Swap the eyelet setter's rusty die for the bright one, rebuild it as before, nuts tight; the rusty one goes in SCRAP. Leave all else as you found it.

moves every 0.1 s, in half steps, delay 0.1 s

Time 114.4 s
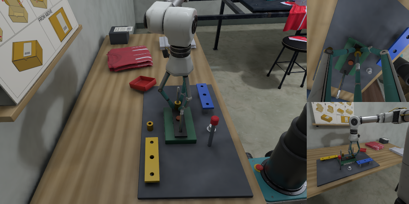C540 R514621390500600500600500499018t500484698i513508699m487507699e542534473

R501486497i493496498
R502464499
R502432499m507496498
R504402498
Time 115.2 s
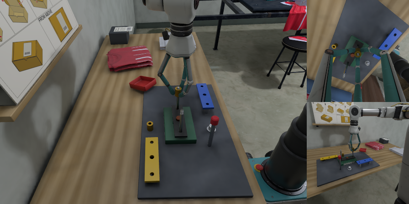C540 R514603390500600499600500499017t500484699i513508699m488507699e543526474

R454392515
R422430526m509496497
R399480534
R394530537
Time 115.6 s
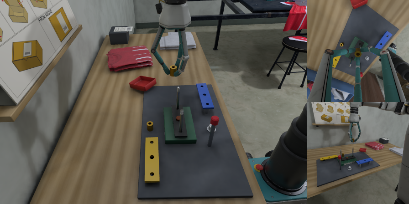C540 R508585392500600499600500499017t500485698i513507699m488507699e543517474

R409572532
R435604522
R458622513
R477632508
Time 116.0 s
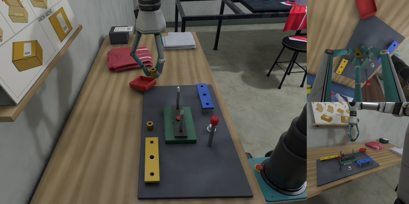C540 R493593397501600499600499499017t500485698i513507699m488507699e542522471

R489636505
R498634501e497560495
R502620499i490496497
R504598498
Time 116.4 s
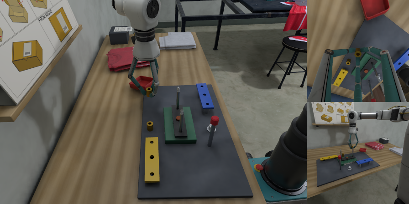C540 R489614399501600500600499499017t500485698i513507699m488507699e541532471

R504570498
R504544498
R501522497t500505499i492495497m508497497
Rt500503499i494496498m506498498
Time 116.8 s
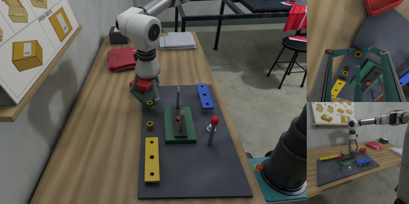C540 R489628399500600500600500499017t500485698i513508699m488507699e541538469

hold
hold
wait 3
R504496498
hold
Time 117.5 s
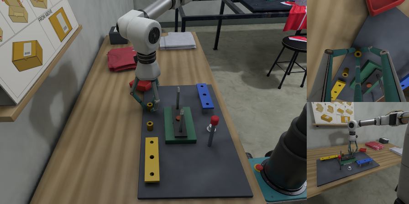C540 R489630399500600500600500499017t500484698i514508699m488507699e541539469

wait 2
R501498497t500503500i495498499m505498499
Rt500501500i498499500m502499500
Rt500499500i501500500m499500500
R504494498t500500499i499499500m501500500
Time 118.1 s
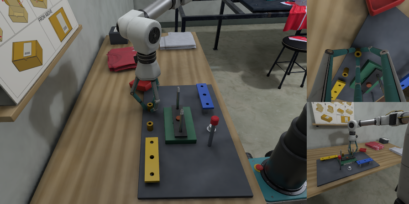C540 R489630398500600500600500499018t500484699i514508700m488507699e541539469

R504474498t500500499i500500499m500500499
R504448498t500499500i501501500m499501500
R505412496t500495500i504502499m496502499
R510386493t500489501i509506500m489506500
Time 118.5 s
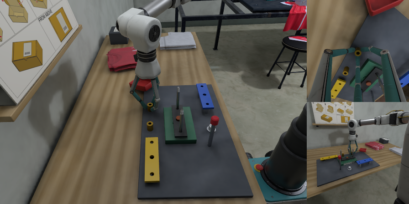C540 R489627398500600500600500499020t500483698i515508699m487507699e541537470

R519368484t500485501i513508500m485509501
R532364474t500483501i515509501m484510501
R553378457t500487500i512507500m488507500
R574400441t500493500m493504500
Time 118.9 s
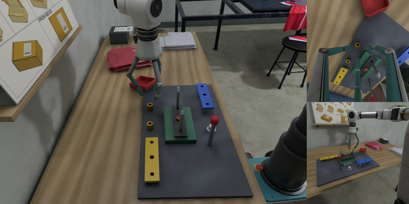C540 R491608397500600499600500499055t500466699i529517700m471517700e541529471

R593434425e492462475
R604464415
R604484415
R593496425
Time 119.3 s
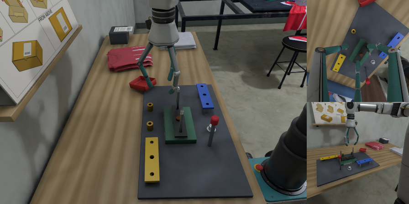C540 R504595386499600500600501499070t500459699i536521699m465521699e540522468

R567502446
R541508470
R520508486
hold
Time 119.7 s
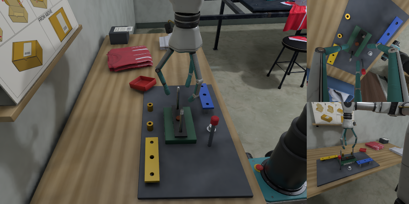C540 R516595377500600500600500499070t500459699i536521699m465521699e539521463

hold
hold
hold
R502518499
R502542499
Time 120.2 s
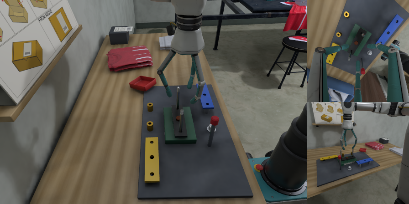C540 R517596376500600500600500499070t500459699i536521699m465521699e538522462

R502576499
R499598498
R501610497
R502610499
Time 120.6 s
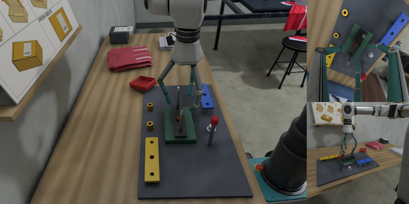C540 R517606376500600500600500499070t500459699i536521699m465521699e538527462

R504594498
R504570498
R504542498
hold
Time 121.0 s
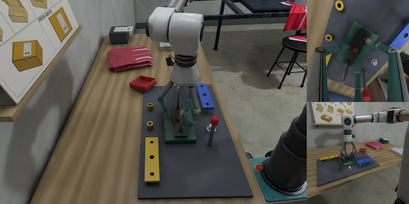C540 R517622376500600500600500499070t500459699i536521699m465521699e538535461

hold
Rt500503500i498499500m502499500
Rt500508500i493496500m507496500
Rt500512500i490494500m510494500
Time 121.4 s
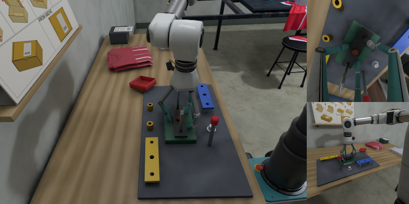C540 R517625376500600500600500499069t500459699i536521699m465520700e538536461

Rt500501500i499500500m501499500
Rt500503499i498499499m502498499
Rt500505498i496497498m505497498
hold
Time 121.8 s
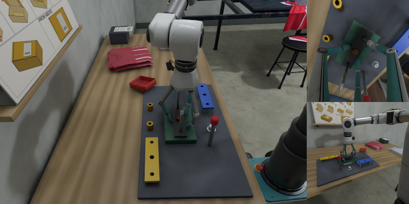C540 R517625376500600500600500499053t500465699i528516698m473516699e538536461

Rt500508499i494496499m507496499
Rt500510499i494496499
Rt500512498i493495499m506495499
Rt500512498m505494499
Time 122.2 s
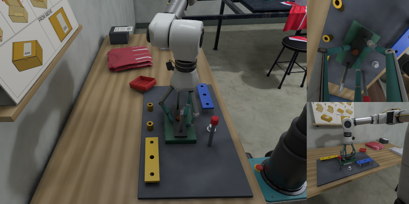C540 R517625376500600500600500499047t500466699i524515698m477515698e538536461

Rt500511498i496494499m504493498
Ri497494499
R504496498i498494499
R502492499m502493499
R502476499
R502456499
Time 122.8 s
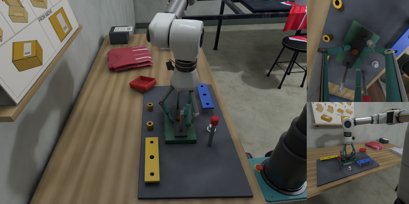C540 R517624376500600500600500499045t500466699i523514698m478514698e538536461

R501428497
R501400497i499493499m502492499e501446506
R501378497
R502364499
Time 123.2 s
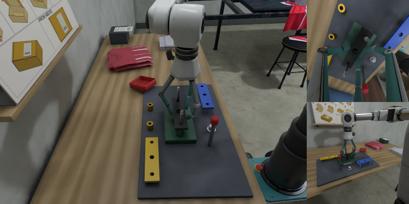C540 R517613376500600500600500499046t500466699i523514698m477514698e538532462

R500358500
R498356501m501491498
R477374508
R442408523
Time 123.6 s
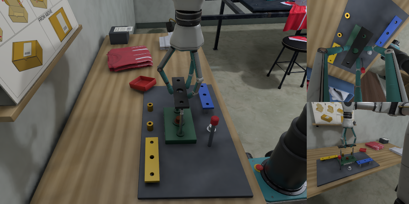C540 R516591376500600499600500499046t500466699i523514698m477514698e539521463

R410454534i500493499m501492499
R390496543
R397540540
R418578532
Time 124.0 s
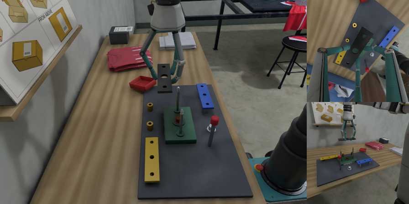C540 R502584382501600499600499499046t500466699i523514698m477514698e539517463

R444608522
R465626514
R481632507e497560499
R493634503
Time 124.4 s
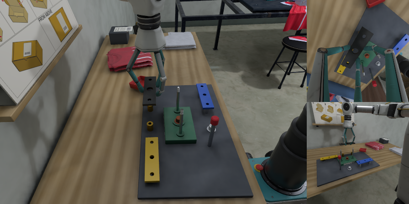C540 R493601386501600500600499499046t500466699i523514698m477514698e538525462

R500620500
R502598499
R502570499
R502542499
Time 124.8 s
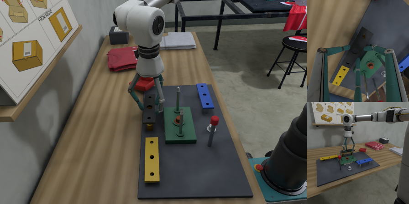C540 R492621386500600500600500499046t500466699i523514698m477514698e538535461

R504522498
hold
hold
hold
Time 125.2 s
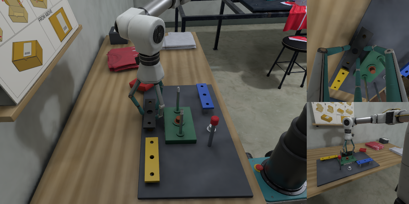C540 R492624386500600500600500499046t500466699i523514698m477514698e538536461

R502500499t500509499i500494500m501494500
Rt500503500i500498500m500498500
Rt500499500i501500500m499500500
R501496497t500499500i501501500m499501500
R503476496t500499500i502501500m498501500
R505450496t500498500i503501500m497501500
R509416496t500495500i507503500m493503500
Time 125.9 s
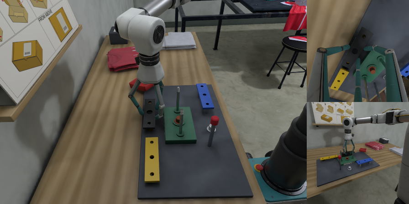C540 R492624386500600500600500499049t500463699i524515698m476515698e538536461

R513390494t500503500i500499501m501499501
R525374488t500510500i497497501
R540374481t500512500i492495501m508495501
R570398469t500510500i497498500m504497500
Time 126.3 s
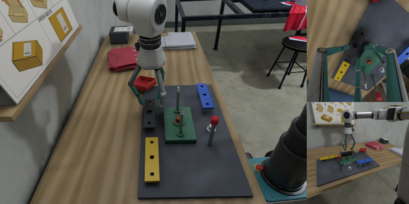C540 R493609385500600499600500499050t500466700i526515699m474515699e538529463

R591426459t500505500i497498500m503498500
R603460456t500502499i497498499m504498499
R595480457t500506498i490494498m510494497e498484492
R570498469t500502500i499500500m501499500
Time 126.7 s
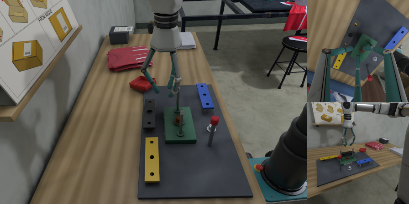C540 R507595379499600500600501499033t500476699i520511699m481511699e538522463

R542508480t500505499i496498499m504498499
R520508491t500497501i505503501m495503501
Rm496502501
hold
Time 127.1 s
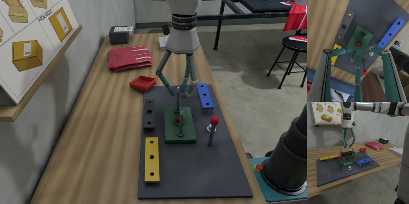C540 R514596376500600500600500499026t500480698i517510698m484509698e538522462

Rm498501501
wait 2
R502518499
R502540499
R502572499
